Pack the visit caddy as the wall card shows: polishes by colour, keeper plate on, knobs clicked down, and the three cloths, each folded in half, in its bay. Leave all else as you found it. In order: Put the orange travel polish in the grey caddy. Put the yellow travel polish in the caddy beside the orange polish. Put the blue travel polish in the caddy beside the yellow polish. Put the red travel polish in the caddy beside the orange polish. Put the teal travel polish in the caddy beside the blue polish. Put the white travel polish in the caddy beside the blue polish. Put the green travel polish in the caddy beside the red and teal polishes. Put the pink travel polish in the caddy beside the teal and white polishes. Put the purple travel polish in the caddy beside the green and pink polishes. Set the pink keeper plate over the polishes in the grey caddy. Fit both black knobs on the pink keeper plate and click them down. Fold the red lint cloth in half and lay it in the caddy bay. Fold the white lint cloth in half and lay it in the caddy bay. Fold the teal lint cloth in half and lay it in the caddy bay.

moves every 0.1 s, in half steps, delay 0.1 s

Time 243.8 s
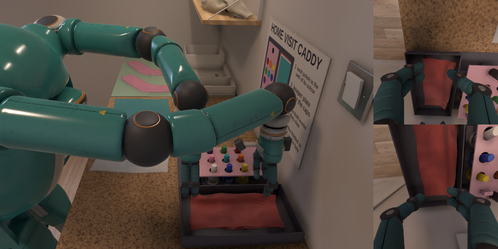C531 R553628389503600501498499600044t500469646i512530647m488530647e487571351 L505628388501600498498502600044t500531645i512470647m488470647e478562459

R491498486500502504500 L488498492501502502500
R493498494 L493498494
R497498497501500502500
hold
L500500500
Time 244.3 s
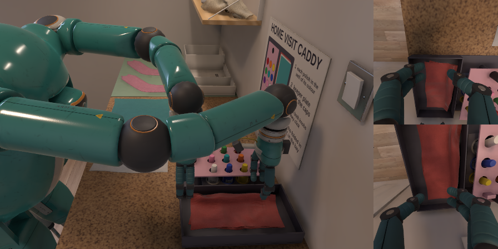C531 R551628387500600501499499600044t500469646i512530647m488530647e486571349 L503628387500600498499502600044t500531645i512470647m488470647e478562458

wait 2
B498502500
B495506500
B492510500
B489514500
B485517500
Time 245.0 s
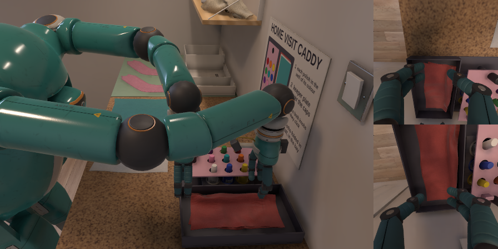C531 R548628391500600501499499600044t500469646i512530647m488530647e483571353 L500628390500600498499502600044t500531645i512470647m488470647e475562461

B482521500
B480525501
B477528501
B475530501
B473532500
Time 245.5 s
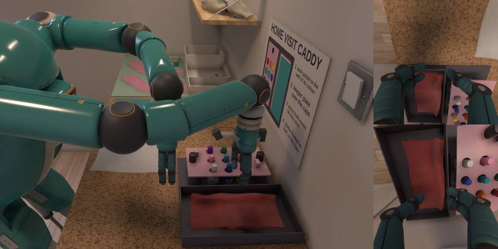C531 R537628403500600501499499600044t500469646i512530647m488530647e471571366 L489628402500600498499502600044t500531645i512470647m488470647e463562475

B471535500
B469537500
B469537501
B468538501
B468539501
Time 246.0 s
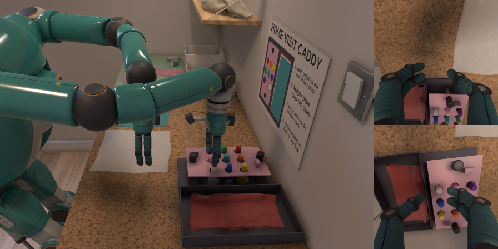C531 R520628421500600501499499600044t500469646i512530647m488530647e454571385 L472628421500600498498502600044t500531645i512470647m488470647e445562493

B467539500
B468538500
R500500500 B469537500
B470536501
B472534501
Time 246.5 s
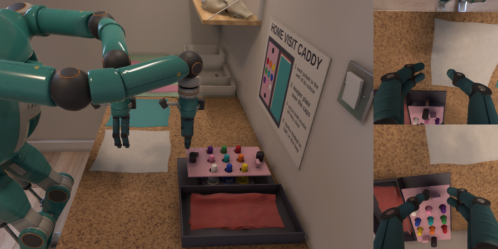C531 R502628441500600501499499600044t500469646i512530647m488530647e436571404 L454628440500600498498502600044t500531645i512470647m488470647e427562513

B474532501
B475529500
B478526500
B480523500
B483520500
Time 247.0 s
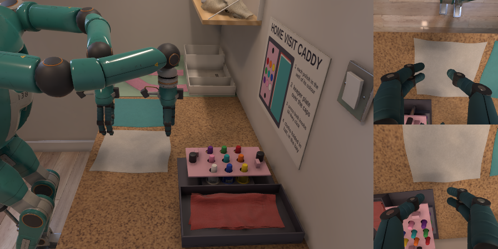C531 R488628456501600501498499600044t500469646i512530647m488530647e422571419 L440628455500600498498502600044t500531645i512470647m488470647e413562527

B486517500
B490513500
B493509500
hold
hold
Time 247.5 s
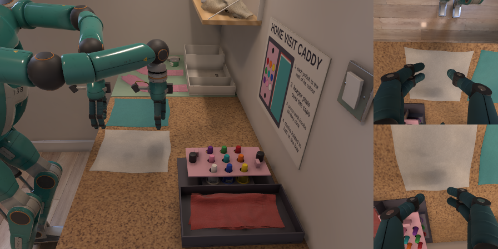C531 R481628464501600501498499600044t500469646i512530647m488530647e417571425 L433628463500600498498502600044t500531645i512470647m488470647e408562533

hold
hold
hold
hold
R500504500 L500504500
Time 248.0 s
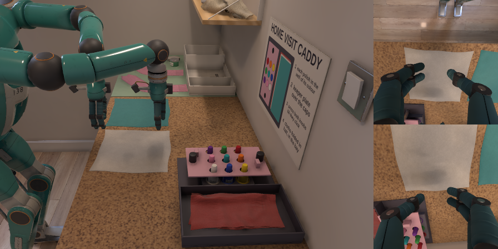C531 R481628463500600501498499600044t500469646i512530647m488530647e417571425 L433628462500600498498502600044t500531645i512470647m488470647e408562533

R502512499 L500512500
R503522501 L501522502
R503530503 L503530503
R506542504 L504542505
R508552503 L502550506
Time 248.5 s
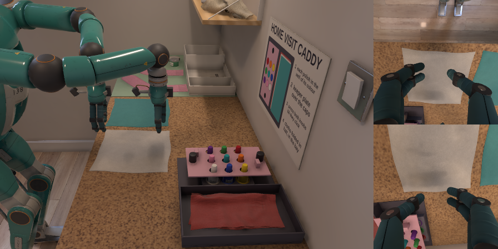C531 R482634464500600501498499600044t500469646i512530647m488530647e417574427 L434635463500600498498502600044t500531645i512470647m488470647e408566533

R508558505 L505556507500502500500
R508558505 L505558507
R506556504 L502554506
R503546503500502500500 L501544502
R503536501 L501536502
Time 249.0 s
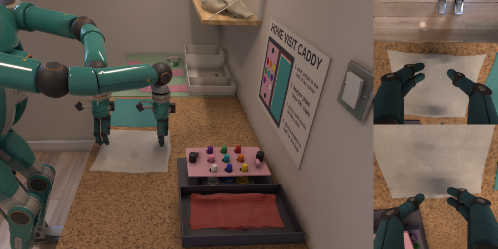C531 R484649465500600501499499600044t500469646i512530647m488530647e416581433 L435649464500600498499502600044t500531645i512470647m488470647e407574533

R500530500 L500528500
R500520500 L500518500
R500510500 L500512500
R500504500
L500502500
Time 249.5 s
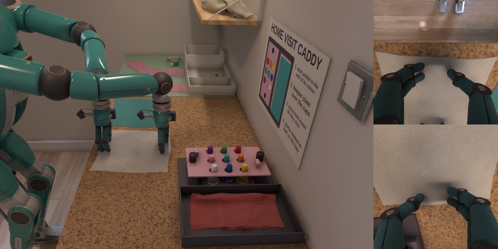C531 R484654465500600502499498600044t500469646i512530647m488530647e416584435 L435654464500600498499502600044t500531645i512470647m488470647e407577532

hold
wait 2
R500504500 L500504500
R500506500 L500506500
R500506500 L500506500
R500506500 L500504500
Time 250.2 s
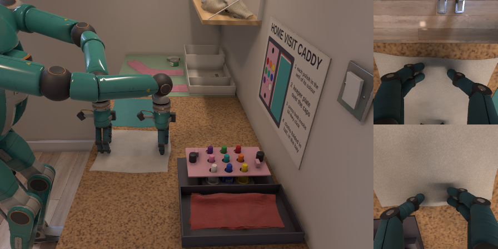C531 R484655465500600502499498600044t500469646i512530647m488530647e416584436 L435655464500600498499502600044t500531645i512470647m488470647e407577532

R500506500 L500506500
R500508500 L500508500
hold
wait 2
L500506500t500500501
R502506499498500501500t500501500 Lm500499500
